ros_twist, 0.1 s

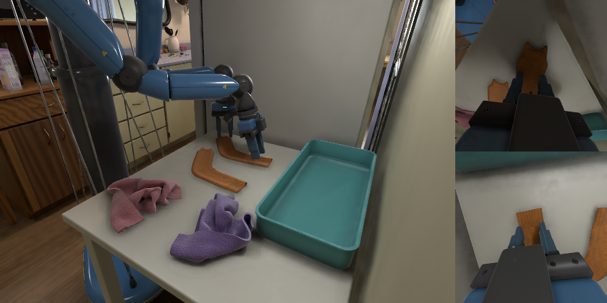R 517 162 835, 31 2 -95, 8 -100 0, 34. L 337 239 834, 13 -16 -98, 78 63 0, 34. Base. Camera 824 -530 1218, -47 76 -45, 85 53 0

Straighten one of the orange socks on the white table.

right_twist: {linear: {x: -0.004, y: -0.005, z: -0.066}, angular: {x: 0.00, y: 0.00, z: 0.00}}
right_gripper: {position: 0.034}
left_twist: {linear: {x: -0.004, y: -0.008, z: -0.071}, angular: {x: 0.00, y: 0.00, z: 0.00}}
left_gripper: {position: 0.034}
cmd_vel: {linear: {x: 0.000, y: 0.000}, angular: {z: 0.00}}
